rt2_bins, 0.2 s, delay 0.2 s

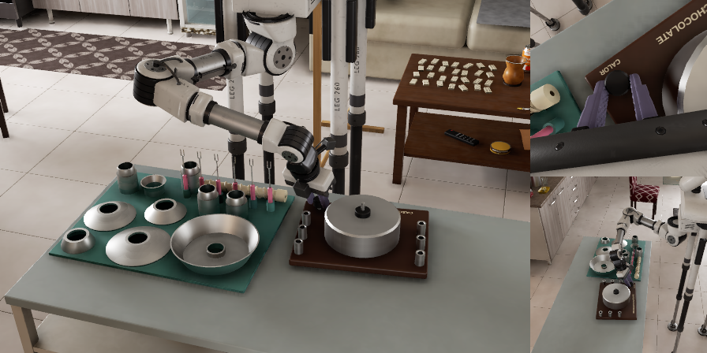R 508 200 50, -41 11 -90, 26 97 0, 29. Base. Camera 1915 576 1024, -80 -29 -53, -32 95 -4

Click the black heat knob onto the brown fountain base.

0 128 128 127 128 128 128 255 128 128 128
